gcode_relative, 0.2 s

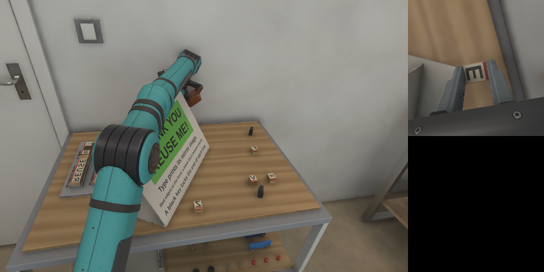R 991 -183 131, -2 38 -92, 100 3 -1, 29. Camera 47 -225 631, 82 -11 -56, -9 -99 5

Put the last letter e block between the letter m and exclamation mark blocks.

G91 G1 X-21.0 Y49.1 Z0.2 A-1.4 B-1.0 C11.0 S19.9
